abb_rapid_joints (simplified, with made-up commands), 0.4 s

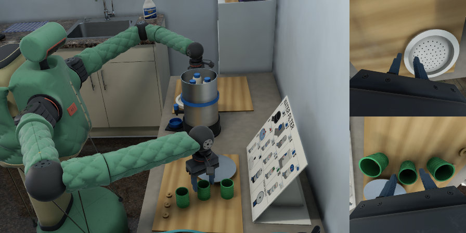R joints 114 62 -115 99 -80 85 -88, 776 -454 67, 0 0 -100, -84 -54 0, 60. L joints 101 58 -97 110 -84 90 -153, 728 314 71, 0 0 -100, -42 -91 -1, 32. Torso joints 472. Base. Camera 832 -1430 984, -12 84 -53, 99 9 -8
T_ROB_R: MoveAbsJ [113.8,62.0,-114.9,99.3,-80.1,84.5,-88.3], v10, fine, tool0;
T_ROB_R: g_MoveTo 59.8;
T_ROB_L: MoveAbsJ [100.8,58.3,-96.6,110.5,-84.5,90.2,-152.7], v10, fine, tool0;
T_ROB_L: g_MoveTo 31.8;
Set_torso [472.3];
Set_base [0.0,0.0,0.0];

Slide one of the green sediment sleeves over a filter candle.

T_ROB_R: MoveAbsJ [113.7,62.0,-114.8,99.4,-80.1,84.5,-88.2], v10, fine, tool0;
T_ROB_R: g_MoveTo 42.8;
